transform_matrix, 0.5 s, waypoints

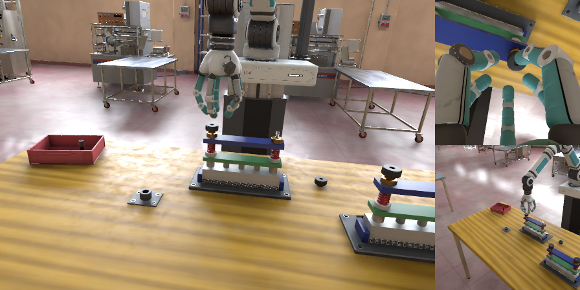R 594 -127 213, 0 0 -100, -63 -78 0, 44, tips 0 -30 147, 28 -10 146, 19 23 146, -16 25 146, -30 -10 147. Camera 1343 -81 411, -93 -6 -37, -8 100 4
matrix: 0.775 -0.632 0.002 0.594 -0.632 -0.775 -0.002 -0.127 0.003 0.000 -1.000 0.213; gripper: 0.044; thumb: 0.000 -0.030 0.147; index: 0.028 -0.010 0.146; middle: 0.019 0.023 0.146; ring: -0.016 0.025 0.146; little: -0.030 -0.010 0.147

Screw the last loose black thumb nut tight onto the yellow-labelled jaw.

matrix: 0.975 -0.221 0.001 0.581 -0.221 -0.975 -0.002 -0.006 0.001 0.002 -1.000 0.221; gripper: 0.045; middle: 0.018 0.024 0.146; ring: -0.017 0.025 0.147; little: -0.029 -0.010 0.147
